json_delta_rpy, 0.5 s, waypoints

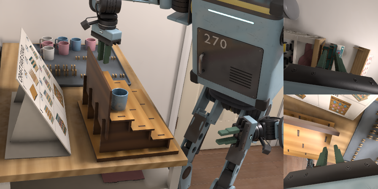R 387 -341 192, 1 -4 -100, -10 -99 3, 22. L 309 138 58, 90 -43 1, -1 0 100, 24. Base. Camera 1331 519 724, -72 -51 -46, -62 77 12

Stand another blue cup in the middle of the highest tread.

{"right": {"position": {"x": -108.4, "y": -159.5, "z": -34.1}, "rotation": {"roll": -0.4, "pitch": 0.5, "yaw": 7.1}}, "left": {"position": {"x": 0.0, "y": 0.1, "z": 0.0}}}
